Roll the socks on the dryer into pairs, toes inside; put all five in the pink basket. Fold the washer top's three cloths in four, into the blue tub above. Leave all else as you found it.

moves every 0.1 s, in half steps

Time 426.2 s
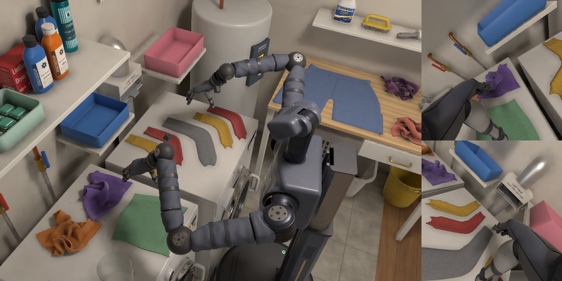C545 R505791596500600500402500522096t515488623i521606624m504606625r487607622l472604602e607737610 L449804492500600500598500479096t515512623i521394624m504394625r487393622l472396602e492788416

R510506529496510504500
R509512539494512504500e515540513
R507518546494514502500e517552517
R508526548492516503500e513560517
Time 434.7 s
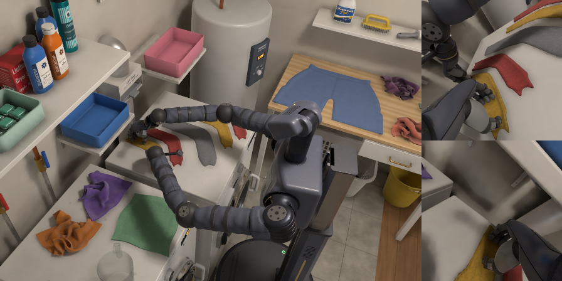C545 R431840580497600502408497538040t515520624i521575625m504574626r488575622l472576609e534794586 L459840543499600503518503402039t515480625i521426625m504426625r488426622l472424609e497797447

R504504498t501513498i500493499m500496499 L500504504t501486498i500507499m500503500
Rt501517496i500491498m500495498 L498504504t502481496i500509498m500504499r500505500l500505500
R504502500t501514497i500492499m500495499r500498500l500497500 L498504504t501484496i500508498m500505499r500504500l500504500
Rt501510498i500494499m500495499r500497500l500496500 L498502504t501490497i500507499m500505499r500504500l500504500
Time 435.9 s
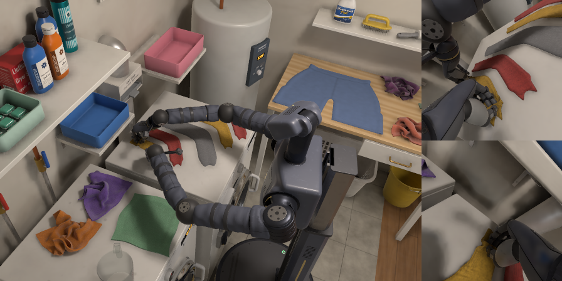C545 R433841579497600502408497538001t516543621i521559624m504561624r488560622l472562609e536795588 L459841546499600503518503402001t516456621i521441624m504439624r488441622l473439609e497794449

R504500500t500504499m500497500 L498500504t500494498i500506499m500502500r500502500l500502500e498488502
R504500500t500505499i500495499r500497500l500498500 L498500504e498490504
R504500498t500505498m500498499l500498500 L500500504m500502500r500502500l500502500e498490504
R504500498i500494499 L500500504t501493498i499507498m500502500e498490504
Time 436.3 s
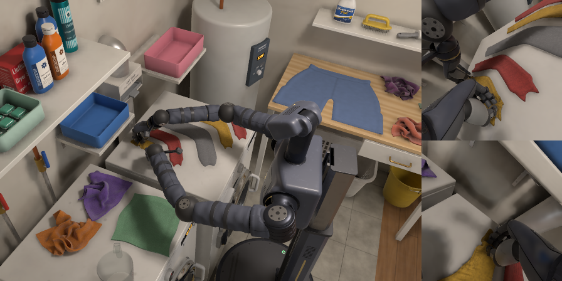C545 R434841579497600502408497538000t516544621i521558624m504558624r488557622l473559609e537795588 L459841546499600503518503402000t516456621i521442625m504441624r488443622l472441609e497792450

R504500498t500506498m500497500r500498500l500498500 L498502504r500502500l500502500e498490506
Rm500498500 Lt501492497m500502499
Ri499494498m500498500 Lt501491497i500508498r500502500
Rt501507497i499493498m500497499r500498500l500498500 Ll500501500
Li500508497m500502500
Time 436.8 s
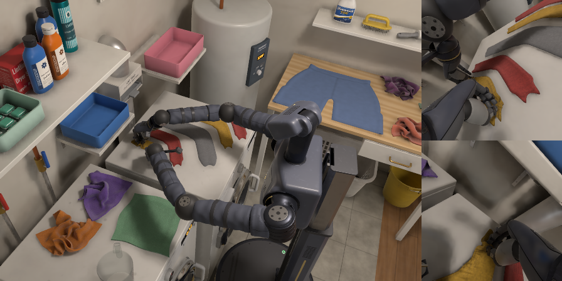C545 R435841578497600502408497538000t516544621i521557625m504556624r488554622l472556609e537796589 L458841547499600503518503402000t516456622i521442625m504443624r488446622l472444609e496791451

Rt501508497 Li499509497l500501500
Lt501490496m500502500r500501500l500501500
Ri500493497
L500502500m500502499l500501500
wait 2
R502496500 L502496500
R504490500 L502490498
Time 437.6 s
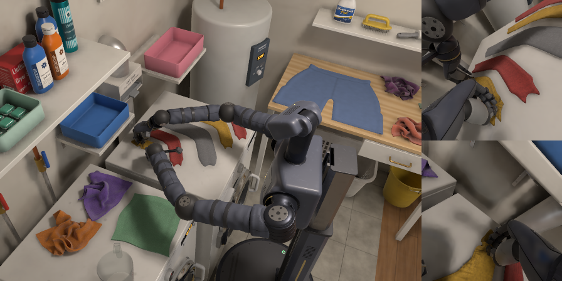C545 R435840578497600502408497538000t516544621i521557625m504556624r488553622l472555609e537795589 L459840547499600503518503402000t516456622i521442625m504444624r488447622l472445609e496790451

R504482500i499492498 L504482498e494484494
R506476500 L506476500e494480494
R506474500 L508474499
R508476499m500497499r500499500l500499500 L510476499
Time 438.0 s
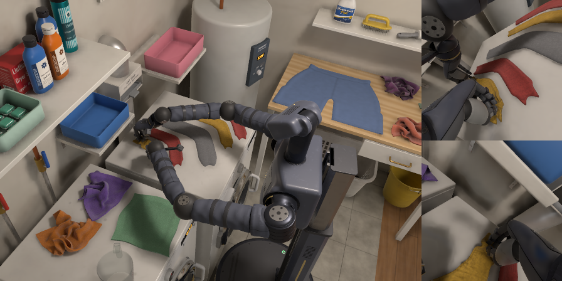C545 R436836579497600502408497538000t516544622i521557625m504556624r488553622l472555609e538794590 L460836547499600503518503402000t516456622i521442625m504444624r488447622l472445609e495787449

R512474497 L510474499
R516472497t501509496 L514472497
R520470497 L520470497
R524470498 L524470496
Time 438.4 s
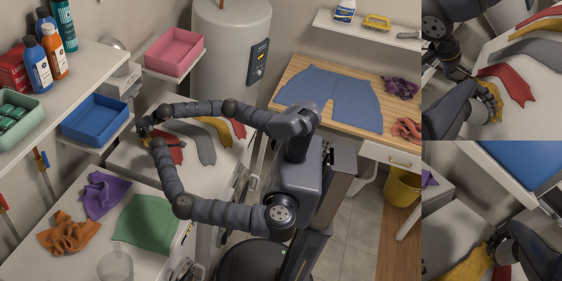C545 R439830578497600502408497538000t516543622i521557625m504555624r488552622l472554609e540792593 L463830546499600503518503402000t516456622i521442625m504444624r488447622l472445609e494784447

R524470498 L526470498
R524472498 L524472498
R524476498 L524476498500500498500
R526478498e517486519 L526478498
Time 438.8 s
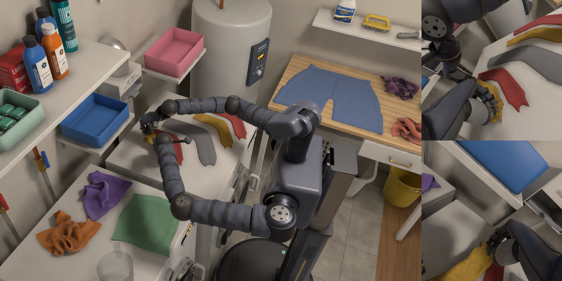C545 R445824578497600502408497538000t516543622i521557625m504555624r488552622l472554609e543790597 L468824546499600503518503402000t516456622i521442625m504444624r488447622l472445609e493782444

R526478498 L526478500
R526480500 L526480500
R524480500 L524482500e497482492
R522482500 L522484500
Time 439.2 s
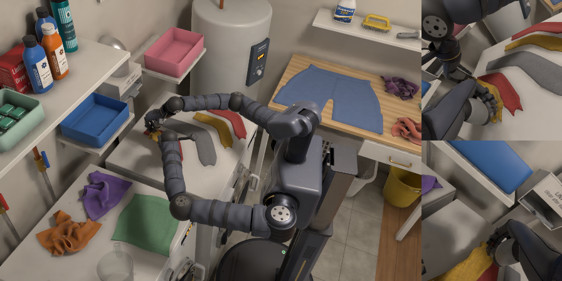C545 R450819578497600502408497538000t516543622i521557625m504555624r488552622l472554609e547788600 L474819546500600503518503402000t516456622i521442625m504444624r488447622l472445609e492779443

R518486501 L518486501
R512492501 L514490499
R506496500
hold
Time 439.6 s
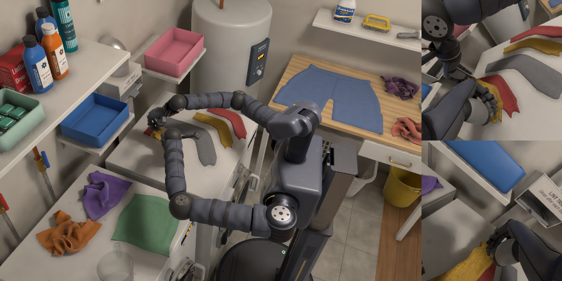C545 R453817578497600502408497538000t516543622i521557625m504555624r488552622l472554609e549787602 L477817546500600503518503402000t516456622i521442625m504444624r488447622l472445609e492777442

hold
hold
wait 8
B500500498
B500500490
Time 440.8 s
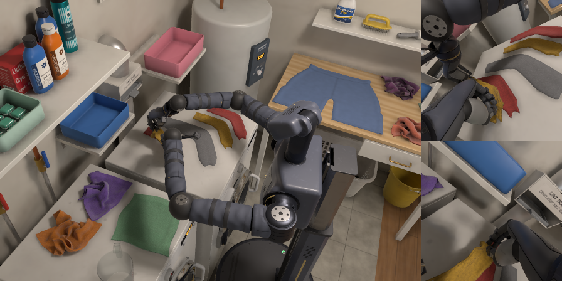C545 R453817578497600502408497538000t516543622i521557625m504555624r488552622l472554609e549787602 L477817546500600503518503402000t516456622i521442625m504444624r488447622l472445609e492777442

B500500477
R502500504 L502500504 B500500462
R504500506 B500500450
R504500506 B500500441
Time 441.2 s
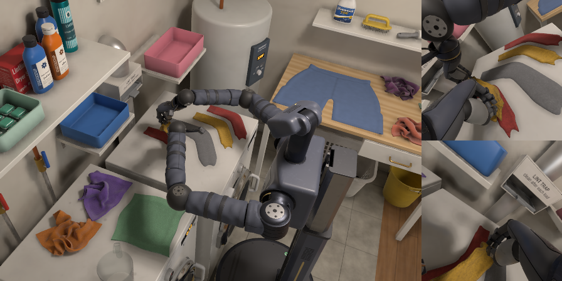C545 R465817593498600502412497548000t516543622i521557625m504555624r488552622l472554609e563787607 L485817559500600503507503400000t516456622i521442625m504444624r488447622l472445609e489777454

L502498502 B500500434
L502498500t501490496 B500500430
Rt501510497 B500500429
B500500431
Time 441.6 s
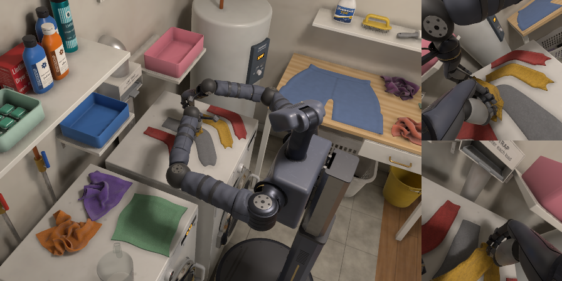C545 R493817620498600502424497565000t516544622i521557625m504555624r488552622l472554609e591787612 L505817582501600503486503401000t516456622i521442625m504444624r488447622l472445609e487777479

Ri500492497 B500500436
Rt501510496m501497499r500499500l500499500 B500500445
Ri499491497 B500500456
Ri499491497 B500500468
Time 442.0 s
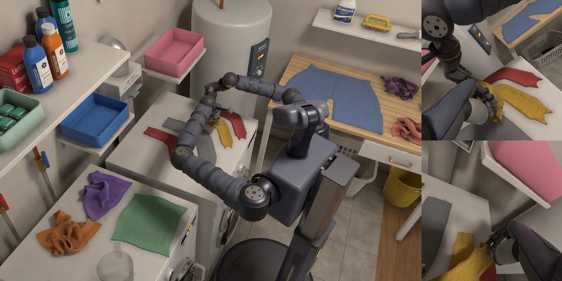C545 R520817637498600503437497577000t516544622i521557625m504555624r488552622l472554609e615787612 L525817597501600503469503405000t516456622i521442625m504445624r488447622l472445609e489777499

L496500498 B500500481
R496498496
L496500496
R496500498
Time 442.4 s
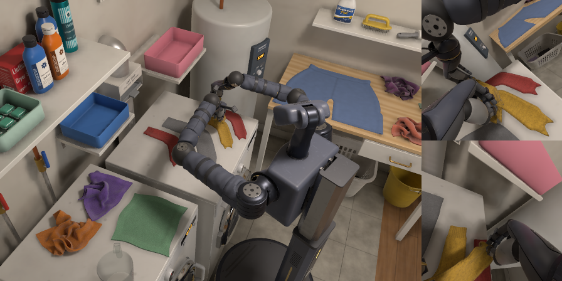C545 R525817639498600503439497579000t516544622i521557625m504555624r488551622l472554609e619787611 L529817600501600503466503406000t516456622i521442625m504445624r488447622l472445609e489777502

hold
hold
hold
hold
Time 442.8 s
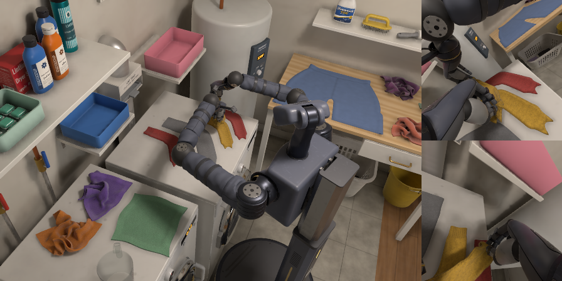C545 R524817639498600503439497579000t516544622i521557625m504555624r488551622l472554609e619788611 L529817600501600503466503406000t516456622i521442625m504445624r488447622l472445609e489777502

hold
R496502496502496500500 L502502500500496500500
R494506494502492502500 L504506500500492500500
R491510493502488504500 L506510500500488500500
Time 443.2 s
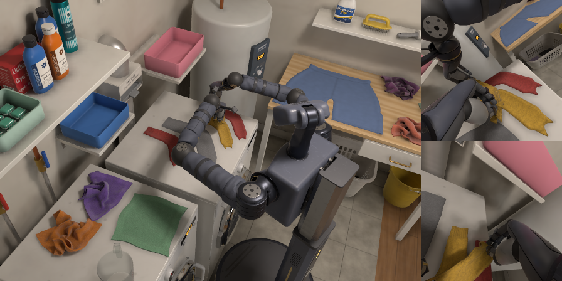C545 R523818638498600504437496577000t516544622i521557625m504555624r488551622l472554609e619788611 L529818600501600503469503405000t516456622i521442625m504445624r488447622l472445609e489777502

R487512493504484504500 L506512500500484500500
R485516491504482504500 L508514499500482500500
R483516489504480506500 L510516499500480500500
R483516489504478506500 L510518499500478500500
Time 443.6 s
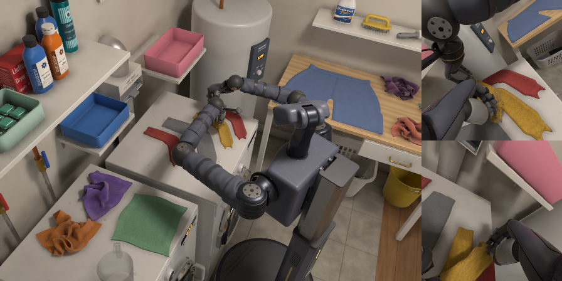C545 R520821637494600506427491568000t516544622i521557625m504555624r488551622l472554609e620790611 L531821600501600503482503402000t516456622i521442625m504445624r488447622l472445609e490778502

R483518487504478506500 L510518501500478502500
R483518487505478508500 L510518501500478502500
R483518489505478508500 L510518499500478500500
R483518489504480506500 L510518499500478500500
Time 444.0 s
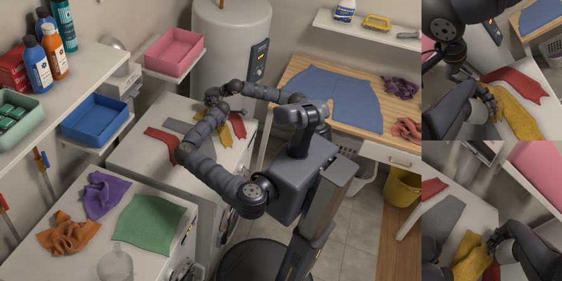C545 R516825634488599508417485554000t516544622i521557625m504555624r488551622l472554609e622793610 L533825600500600503499503400000t516456622i521442625m504444624r488447622l472445609e491778504

R483516489502480506500 L510516499500480500500
R485514491502482506500 L508514499500482500500
R487512493502484506500 L506512500500484500500
R492510495502488506500 L506510500500488500500e509498509
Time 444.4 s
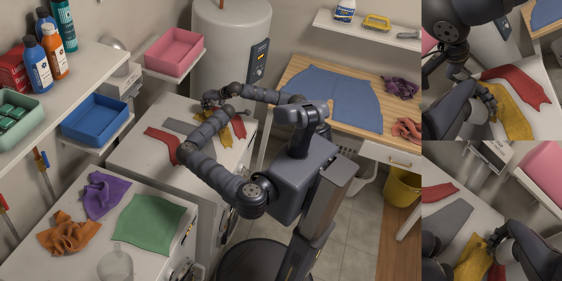C545 R512828632483598508411481541000t516544622i521557625m504555624r488551622l472554609e622795610 L535828600500600503513503401000t516456622i521442625m504444624r488447622l472445609e493780506

R494506496500492504500 L506506500500492502500
L502502500
R498500498
hold
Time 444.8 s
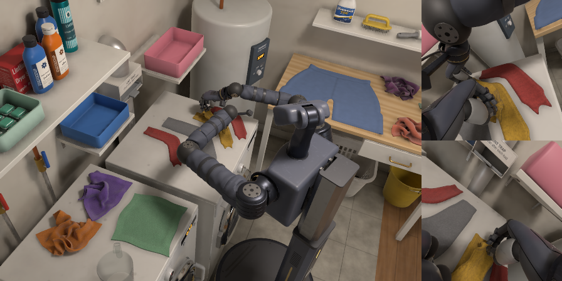C545 R511829632481598508410479538000t516544622i521557625m504555624r488551622l472554609e622796609 L536829600499600503517503402000t516456622i521442625m504444624r488447622l472445609e494779507

hold
hold
R502504498500500498500 L502504498
R504508494500500496500 L504508496
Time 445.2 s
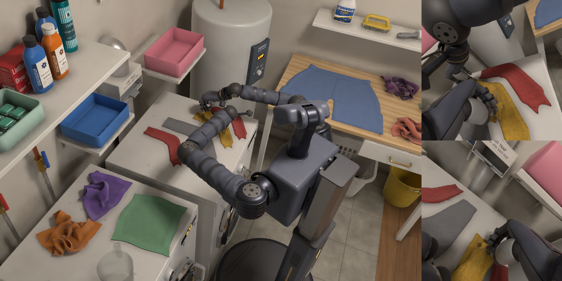C545 R512830631482598508410480538000t516544622i521557625m504555624r488551622l472554609e622796609 L536830600499600503517503401000t516456622i521442625m504444624r488447622l472445609e494780507

R505512492498500494500 L505512492
R505516492497498492500 L505514492
R505518490497498490500 L505518490
R507518489495500490500 L507520489500500498500
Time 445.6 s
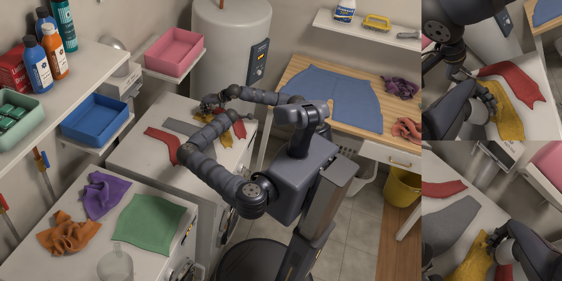C545 R513834629488599505408487538000t516544622i521557625m504555624r488551622l472554609e621796609 L537834598499600503517503401000t516456622i521442625m504444624r488447622l472445609e494782506

R507518489495500492500 L507520489
R507518489495500492500 L507518489
R505518490497500490500 L507518489
R505516492497500492500 L507516489
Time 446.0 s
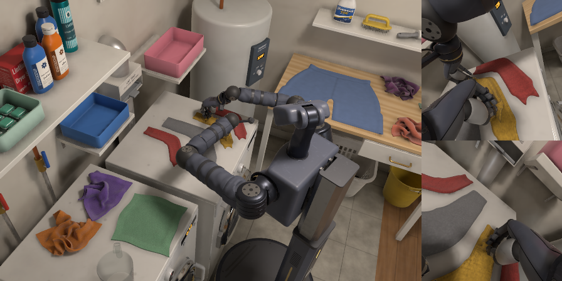C545 R515838627494600503408494538000t516544622i521557625m504555624r488551622l472554609e620797609 L539838595500600503517503401000t516456622i521442625m504444624r488447622l472445609e493784505

R504512494498500494500 L505512492
R504508496498500496500 L504508496
R502504496 L502504498
hold
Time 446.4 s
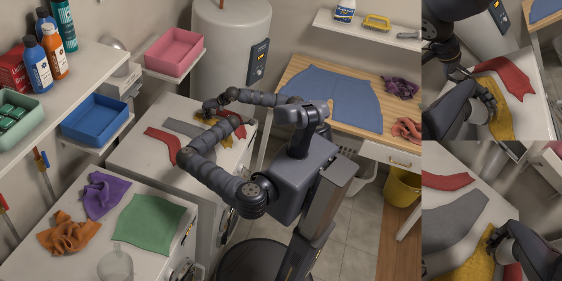C545 R515839626496600501408496538000t516544622i521557625m504555624r488551622l472554609e620797609 L539839594500600503517503401000t516456622i521442625m504444624r488447622l472445609e493786505

hold
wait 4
R498500502t501509496m500497499 L502500498t501491497
R496500502t500502499i500496498m500499500r499503500l500503500 L504500498t501493497i500508497m500501500
R496500500t499494502i500501500m500503501r500507500l500506500 L504500496t500497499i500506498m500500501r499499500l500499500
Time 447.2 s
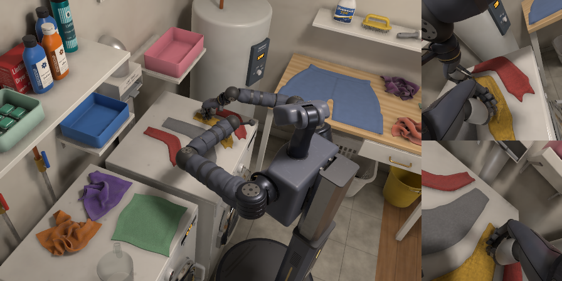C545 R515839626496600501408496538000t516544622i521556625m504555624r488552622l472554609e619797609 L540839594500600503517503402000t516456622i521442625m504444624r488447622l472445609e493786505

R496502500t499489502i500504500m500506501r500508500l500507500 L506500496t500505501i500500499m500497501r499494500l500494500
R496502502t499488502i500505501m500507501r500508500l500507500 L504500496t499511502i500497500m500495501r500492500l501493500
R496500502t500492501i500504500m500504500l500505500 L504502496t499511502i500496500r500493500l500493500
R494498502t500495500i500504500m500504500r500505500l500505500 L502502496t500510501i500494500m500495500r500494500l500493500
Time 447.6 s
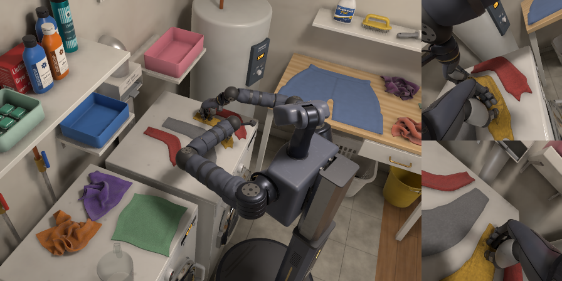C545 R514839626496600501408496538014t515532624i521561626m504561625r487561622l472562609e618797609 L541839593500600503517503401010t515465624i521440625m504440625r487440622l473438609e493786505

Rt500496500i500503500l500504500 L502500496i500496500r500496500
R496500500t500496500i500504500m500504500r500504500l500505500 L502500494t500505500i500495500m500495500r500495500l500495500
R496502502t500497500i500504500m500504500r500504500l500504500 Lt500504500m500496500r500496500l500496500
R496500502t500496500i500505500m500504500r500504500l500504500 L500500496t500505500i500496500m500495500r500496500l500496500
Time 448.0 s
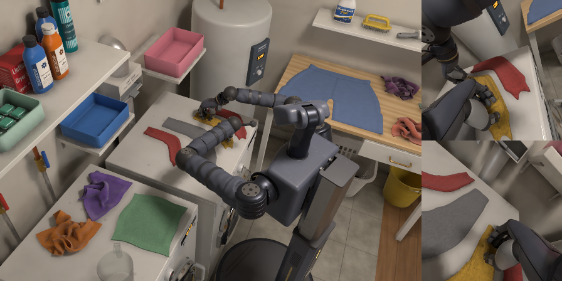C545 R513839627496600501408496538022t515528624i521565625m504565625r488566622l472568609e617797609 L541839592500600503517503401022t515471624i521435625m504435625r487434622l472432609e493786504

R496500500t500496500m500504500r500503500l500503500 L500500494t500504500i500496500m500496500r500496500l500496500
R496500500t500495500i500504500m500504500r500504500l500504500e494492502 L502500494t500504500i500496500m500496500r500496500l500496500
R496500502i500503500m500504500r500504500l500504500 L502500496t500505500i500496500m500496500r500496500l500496500
R496500502t501494500i500504500m500504500r500504500l500504500 L502500496i500496500m500496500r500496500l500496500
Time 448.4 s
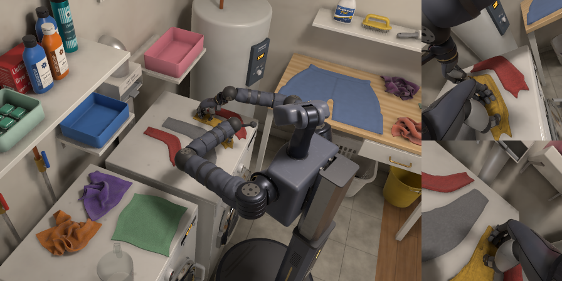C545 R512839627496600501408496538031t515524624i521570625m504570625r488571622l472573609e616796609 L541839591500600503517503402031t515476624i521430625m504430625r487429622l472427609e492786504

R496502500i500504500m500504500r500504500l500504500 L502500496t500505500i500496500m500496500r500496500l500496500e498492500
R496500500t500494500i500504500m500504500r500504500l500504500 L500500496t500504500i500496500m500496500r500496500l500496500
R496500502t500495500i500503500 L500500496
hold
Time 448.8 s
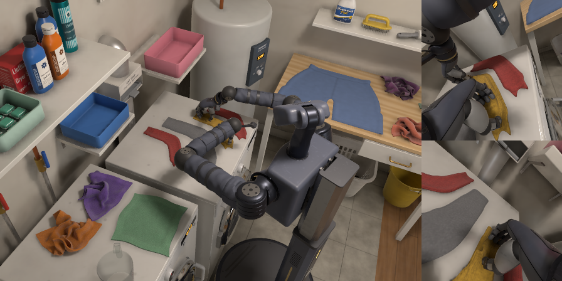C545 R512840628496600501408496538041t515518624i521574625m504575625r488575622l472577609e615796609 L541840590500600503517503401040t515481624i521425625m504425625r487424622l472422609e492785503

R498500500
hold
Rt500499501
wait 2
R502494500 L500494498
